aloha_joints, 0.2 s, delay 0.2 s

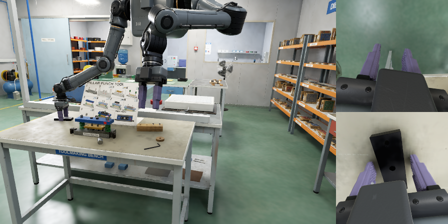R joints 9 10 63 55 10 -67 -15, 248 -620 16, 0 0 -100, -85 -53 0, 66. L joints 56 51 -65 92 -75 -35 126, 546 337 301, 29 11 -95, 11 -99 -8, 42. Torso joints 690. Base. Camera 1094 741 463, -83 -50 -26, -52 85 2
[0.980, 0.889, -1.142, 1.603, -1.316, -0.617, 2.196, 0.44, 0.160, 0.167, 1.105, 0.965, 0.173, -1.176, -0.254, 0.70, 0.690, 0.000, 0.000, 0.000]

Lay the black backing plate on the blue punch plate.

[0.980, 0.889, -1.142, 1.603, -1.316, -0.617, 2.196, 0.44, 0.160, 0.167, 1.105, 0.965, 0.173, -1.176, -0.254, 0.28, 0.690, 0.000, 0.000, 0.000]
